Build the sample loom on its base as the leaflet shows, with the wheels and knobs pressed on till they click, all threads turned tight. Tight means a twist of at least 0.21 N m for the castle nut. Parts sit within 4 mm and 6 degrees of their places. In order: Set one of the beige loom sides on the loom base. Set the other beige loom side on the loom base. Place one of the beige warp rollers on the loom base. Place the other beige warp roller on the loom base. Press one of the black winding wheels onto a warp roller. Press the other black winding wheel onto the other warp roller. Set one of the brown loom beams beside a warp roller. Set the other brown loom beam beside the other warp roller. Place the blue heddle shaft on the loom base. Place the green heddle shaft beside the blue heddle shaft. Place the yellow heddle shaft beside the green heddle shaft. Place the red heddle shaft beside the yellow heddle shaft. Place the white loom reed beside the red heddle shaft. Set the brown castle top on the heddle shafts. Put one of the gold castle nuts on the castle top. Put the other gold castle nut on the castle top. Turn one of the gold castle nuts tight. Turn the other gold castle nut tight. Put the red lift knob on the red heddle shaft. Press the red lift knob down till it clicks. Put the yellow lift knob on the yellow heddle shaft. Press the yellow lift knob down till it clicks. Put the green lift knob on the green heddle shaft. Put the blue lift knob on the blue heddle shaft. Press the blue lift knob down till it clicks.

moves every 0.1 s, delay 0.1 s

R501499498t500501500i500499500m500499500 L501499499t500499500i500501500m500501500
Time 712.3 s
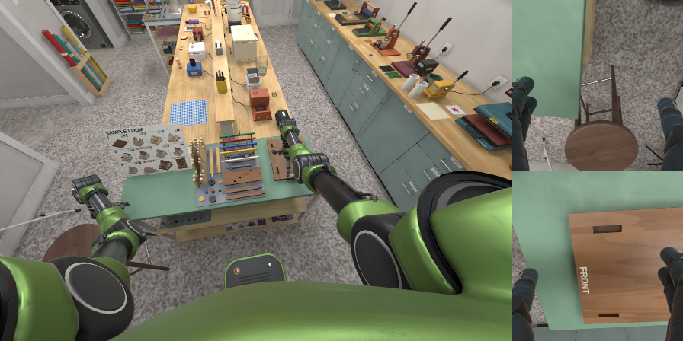C558 R543708391500600500483500599126t500425646i512574647m488574647e547622327 L338708309500600500517500401126t500575645i512426647m488426647e400636273

R495498500502505501500t500509500i500491500m500491500 L503495505502505501500t500491500i500509500m500509500
R486498505504512501500t500512500i500488500m500488500 L506489516504512502500t500488500i500512500m500512500
R473496510506523502500t500511500i500489500m500489500 L512479530508522504500t500489500i500511500m500511500
R461493515508533503500t500510499i500490499m500490499 L517470544511531505500t500489500i500511500m500511500
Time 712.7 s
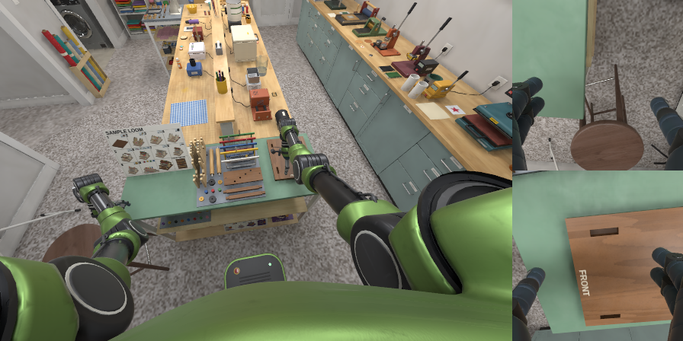C558 R540708392500600502489498599111t500435646i512563647m488563647e547622327 L338707312499600502511502401112t500565646i512436647m488436647e402637272

R452485515509541504500t500511500i500489500m500489500 L524461553513537506500t500489500i500511500m500511500
R445476513508546504500t500511500i500489500m500489500 L529454558514539507500t500489500i500511500m500511500
R442464506505548506500t500512500i500488500m500488500 L534448557514539508500t500489500i500511500m500511500
R440452499503548507500t500511500i500489500m500489500 L537444555514537508500t500489500i500511500m500511500
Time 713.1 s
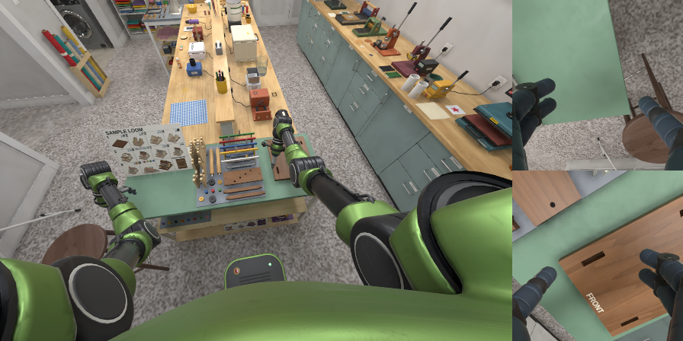C558 R526703398500599511531489595086t500448646i512551647m488551647e544624325 L345695328496599516473515405087t500552646i512449647m488449647e409641272

R442442490501546508500t500511500i500489500m500489500 L539442553513535508500t500489500i500511500m500511500
R445434482499542508500t500511500i500488500m500488500 L541441551513533508500t500489500i500511500m500511500
R450429476499537508500t500512500i500488500m500488500 L541440550513532509500t500489500i500512500m500512500
R454426472498533508500t500512500i500488500m500488500 L542439549513532510500t500488500i500512500m500512500
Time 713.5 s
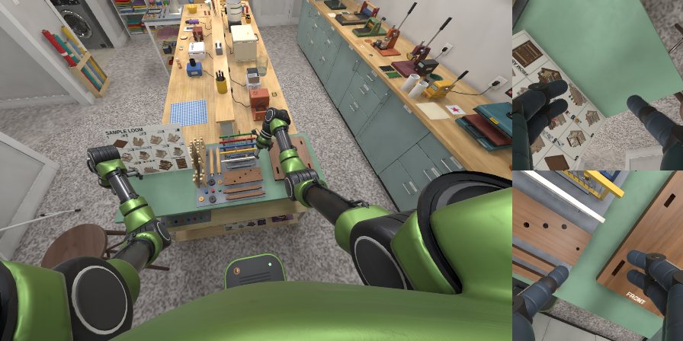C558 R508686396499599513571491569059t500461646i512537647m488537647e541632317 L356678345497595531439523424060t500539646i512462647m488462647e417644274

R459425468499530508500t500512500i500488500m500488500 L543439548513532511500t500488500i500512500m500512500
R462424466499528508500t500513500i500487500m500487500 L543439546514531512500t500487500i500513500m500513500
R464425465499526507500t500502499i500498499m500498499 L544439545514531513500t500494500i500505500m500505500
R467427465500525507500t500511497i500491498m500491498 L544439545515530514500t500489497i500508498m500508498
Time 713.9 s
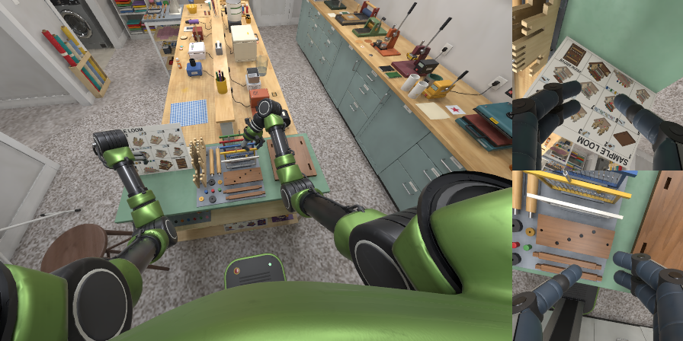C558 R495664387496599513590498543030t500476646i512523647m488523647e538637310 L368660361499590544416523451031t500524646i512476647m488476647e422644276

R471436468500522507500t500505500i500495500m500495500 L544439544515530515500t500495500i500505500m500505500
R476447472500518506500t500511497i500491498m500491498 L543441542515529515500t500490497i500508498m500508498
R484462480500512505500t500520491i500484494m500484494 L538447537514525514500t500481491i500516494m500516494
R491477488500507503500t500503499i500497499m500497499 L533456530512521512500t500496499i500503499m500503499
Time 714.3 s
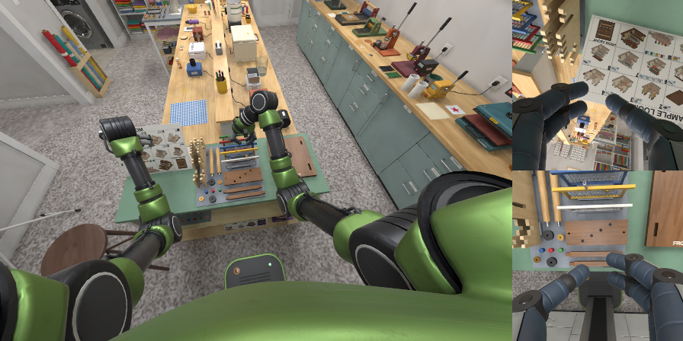C558 R486645378492599515598504522014t500485644i512516645m488516645e534638307 L381642375501582557402513483015t500515644i512483646m488483646e426643280

R497489494t500493504i500504503m500504503 L523469520509515508500t500507503i500496502m500496502
Ri500508504m500508504 L514482511
Rt500493503i500505502m500505502
hold
